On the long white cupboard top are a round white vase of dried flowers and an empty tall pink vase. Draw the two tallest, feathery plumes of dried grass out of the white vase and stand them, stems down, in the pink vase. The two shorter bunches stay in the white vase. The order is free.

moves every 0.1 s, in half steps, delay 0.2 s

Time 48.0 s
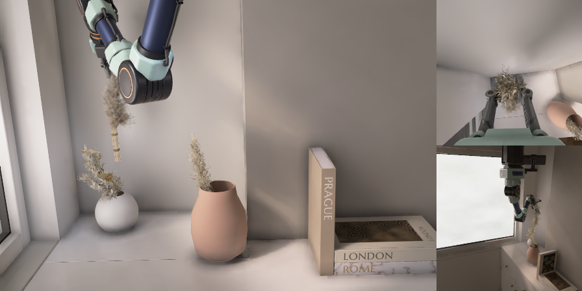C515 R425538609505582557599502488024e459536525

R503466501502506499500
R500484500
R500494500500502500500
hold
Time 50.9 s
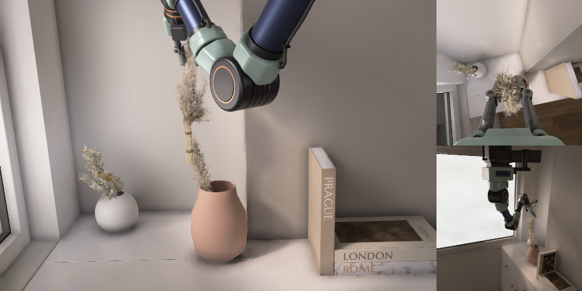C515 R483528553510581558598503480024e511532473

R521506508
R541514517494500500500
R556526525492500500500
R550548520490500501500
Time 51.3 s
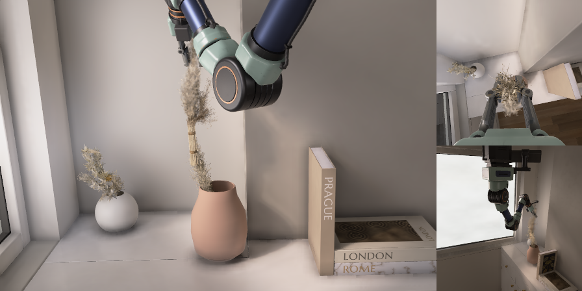C515 R485528554509582557598503480024e512532474

R534572508490500501500
R515586500494500500500
R498586494496500501500
R491582492
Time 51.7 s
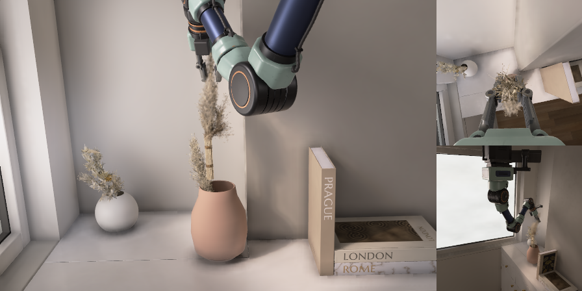C515 R495539557509586551598502480024e519534474

R490576495
R490566495
R493550498
R497546499
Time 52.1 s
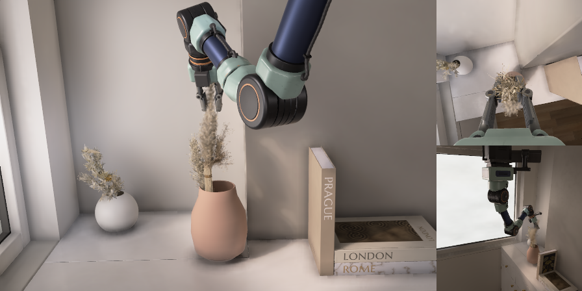C515 R494557556509587549598501480024e522539467

R499546498
R501546497
R503540497
R508536500
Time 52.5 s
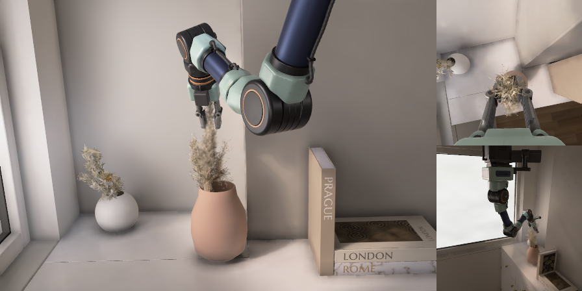C515 R493569556509587549598501480024e524541464

R513534500
R515532502497500499500
R515532500495500497500
R515534500495500497500
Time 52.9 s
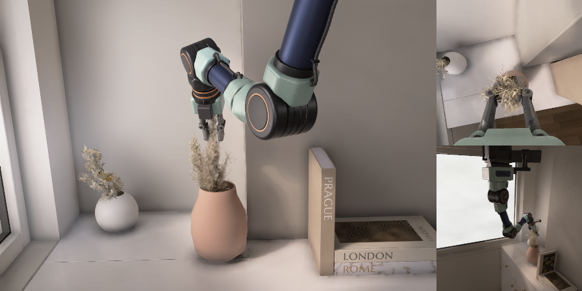C515 R495576556508587549598502480024e526542462

R515534500495500497500
R513528500495500497500
R509520501495498497500
hold
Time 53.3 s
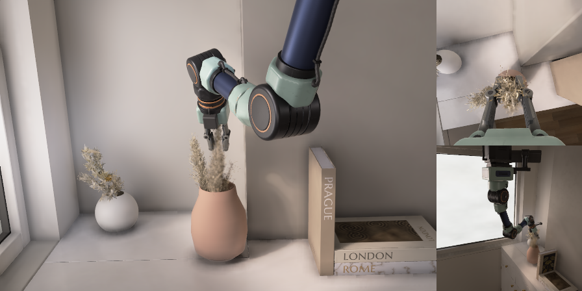C515 R498583556508588547598502480024e527543461

hold
R502500499
hold
R502500499499500498519
hold
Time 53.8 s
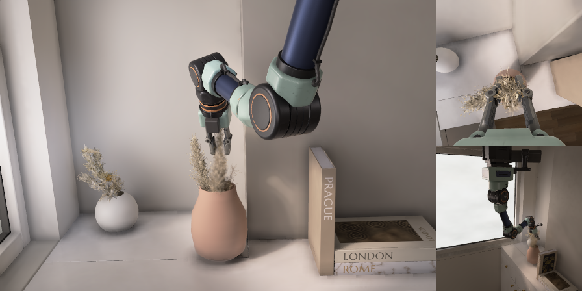C515 R499585557508589545598501480024e527543462

hold
hold
hold
R498494494
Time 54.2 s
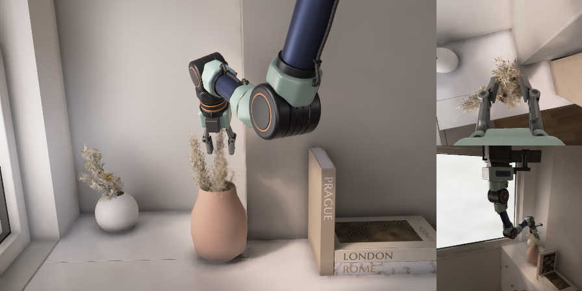C515 R499585556508589545598501480043e527543462

R497488484
R494482468
R492474454
R490466449
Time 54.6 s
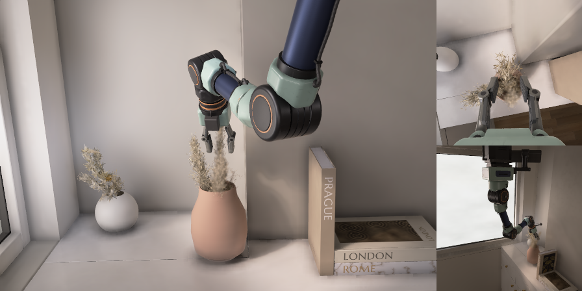C515 R498583554508589545598501480043e528543461

R492458448499500498540
R490446442497500499540
R490440442498502501540
R490444449500502500540
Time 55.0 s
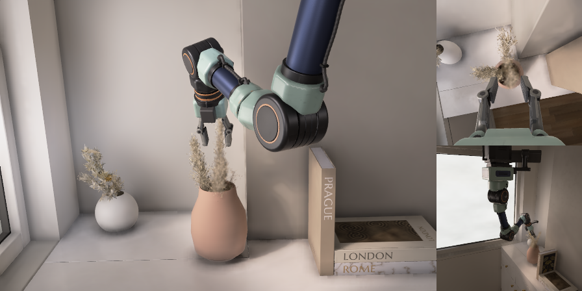C515 R497575543509589545598500481050e529546454

R491450457500500500529
R495464470
R497478482
R500492492
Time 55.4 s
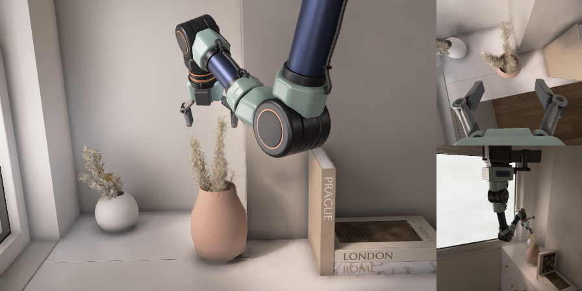C515 R495563532508589546598501480096e529547450

R499498498
hold
hold
hold
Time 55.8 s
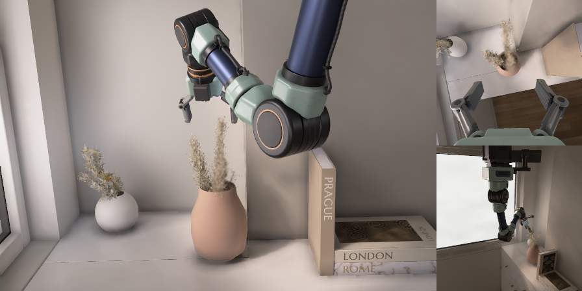C515 R494561531508589545598501480096e529547450

hold
hold
hold
hold
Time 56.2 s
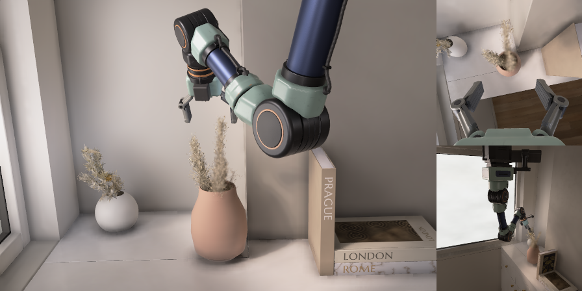C515 R494561531508589545598501480096e529547450

hold
hold
hold
hold
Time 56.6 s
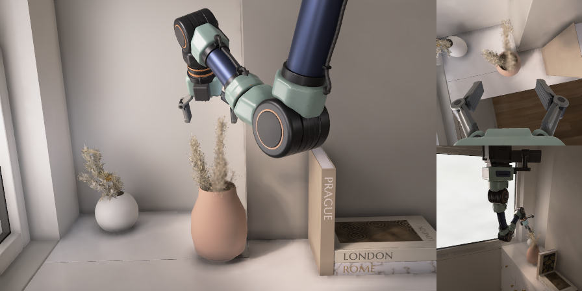C515 R494561531508589545598501480096e529547450

done
